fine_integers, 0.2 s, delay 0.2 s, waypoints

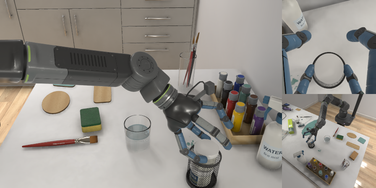R 787 -88 907, 74 -25 -63, -65 -53 -55, 86, tips 0 -52 147, 51 0 147, 0 51 147, -50 0 147. Camera 600 -590 1375, 1 84 -55, 100 -2 -1
78668,-8802,90664,-22708,14100,-12461,8614,0,-5151,14679,5106,0,14668,22,5063,14667,-5043,-40,14666

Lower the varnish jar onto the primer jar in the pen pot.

78963,-8935,90942,-22706,14075,-12338,7725,0,-5506,14679,5560,0,14668,-683,4800,14568,-4933,797,14558
